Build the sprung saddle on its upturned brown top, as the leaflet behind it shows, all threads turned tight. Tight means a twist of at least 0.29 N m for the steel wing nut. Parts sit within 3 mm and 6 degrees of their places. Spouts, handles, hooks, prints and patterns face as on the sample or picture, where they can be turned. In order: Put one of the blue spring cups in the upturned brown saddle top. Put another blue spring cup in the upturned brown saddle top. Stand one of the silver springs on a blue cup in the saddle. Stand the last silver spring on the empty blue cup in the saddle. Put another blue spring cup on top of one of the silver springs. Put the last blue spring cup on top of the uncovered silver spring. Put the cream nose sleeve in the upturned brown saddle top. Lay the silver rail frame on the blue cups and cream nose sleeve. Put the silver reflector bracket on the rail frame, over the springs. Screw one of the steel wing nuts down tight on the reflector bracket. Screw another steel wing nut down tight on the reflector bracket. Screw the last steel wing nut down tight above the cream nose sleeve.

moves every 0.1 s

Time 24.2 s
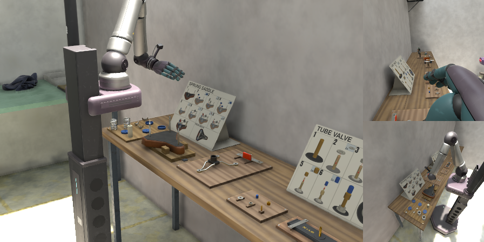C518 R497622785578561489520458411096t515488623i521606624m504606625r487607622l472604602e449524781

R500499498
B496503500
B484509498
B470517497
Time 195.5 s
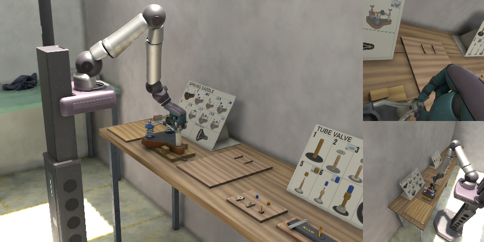C518 R496681766500600501596500472005t512533624i516560625m507545563r490543556l478541551e471547740

R498500499499553501500t507507499i500496499
R498500499500553501500t507507499i499497499m500500501r500500501l501500501e507513515
R497500499500551501500t504505499m500500502r500499502l501500502
R496500498500549501500t505504499i499498499m500499503r500499503l501499502
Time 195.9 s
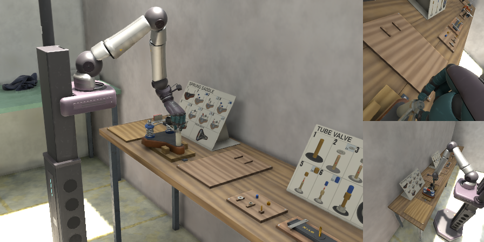C518 R496681766501600500563500422005t509532624i517560625m507545564r490543557l478541552e473550747

R495500498500545501500t507503500i499499500m500499504r500499503l500499503
R495500498500542501500t507502500i499500500m500499504r500499503l500499503
R494500498500537501500m500500503r500499503
R494500499500533501500m500500503l501499502
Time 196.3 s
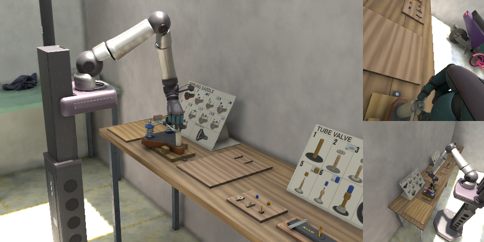C518 R496681765501600500519500402005t505531623i518559625m507544569r490541561l478540555e476555747

R494500499500526501500r500499502l501499502
Rt511502501i497502500m500500502
Rm500500502r500500502
Rl500500501
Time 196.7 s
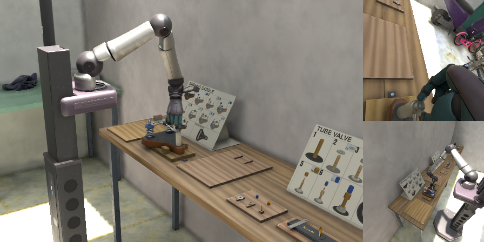C518 R496681765501600500498500400005t503531623i518558625m507544571r490540563l479539557e477557746

hold
hold
R498499500500500500500
hold
Rm500500501
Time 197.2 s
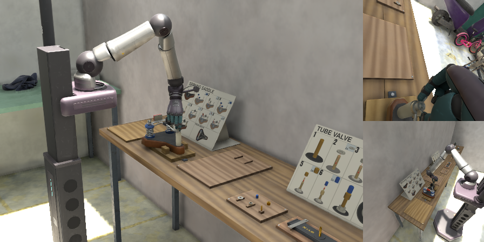C518 R496681765501600500499500400005t502531623i518558625m507544572r490541564l479539558e477557746

hold
R499499500500500500500
hold
hold
hold
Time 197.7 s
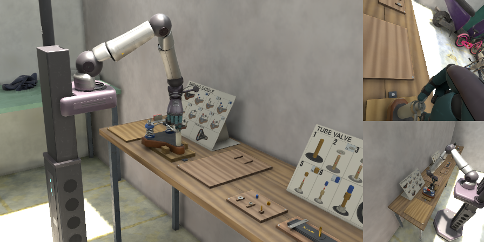C518 R497681765502600500500500400005t502531623i517559625m507544573r490541564l479539558e477557746

R499499500500500500500
hold
hold
hold
R496500500501493502500l500500501
